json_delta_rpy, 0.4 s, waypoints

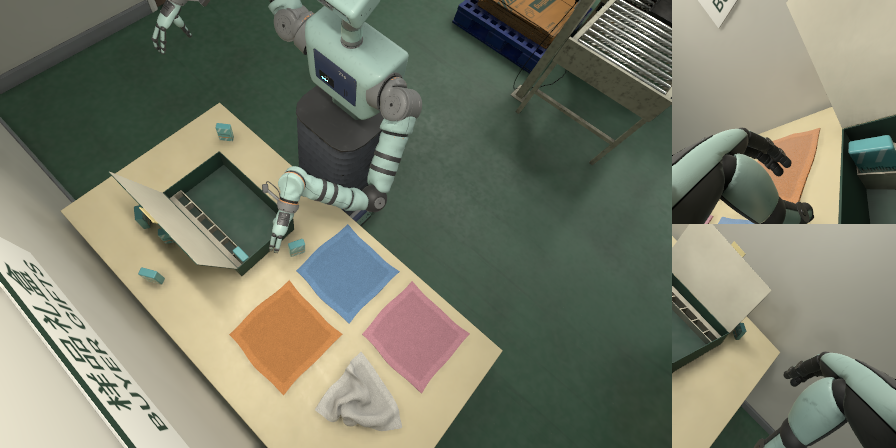R 422 -369 395, 0 0 -100, 100 0 0, 81, tips 13 -10 103, 18 89 104, 3 90 105. L 592 221 135, 34 0 -94, -73 -63 -26, 41, tips 13 -12 104, 18 -66 105, 3 -67 105. Base. Camera 832 601 1257, -34 -23 -91, -69 72 7

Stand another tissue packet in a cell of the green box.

{"right": {"position": {"x": 0.0, "y": -0.2, "z": 0.0}}, "left": {"position": {"x": -51.4, "y": 34.6, "z": 2.0}, "rotation": {"roll": -1.5, "pitch": -1.1, "yaw": 23.0}, "grip": 0.54, "thumb": {"thumb_x": 0.1, "thumb_y": 0.5, "thumb_z": 0.0}, "index": {"index_x": 0.0, "index_y": -1.0, "index_z": 0.0}, "middle": {"middle_x": 0.0, "middle_y": -0.7, "middle_z": 0.0}}, "base": {"forward": -0.1, "left": 0.0, "turn_left": 0.0}}
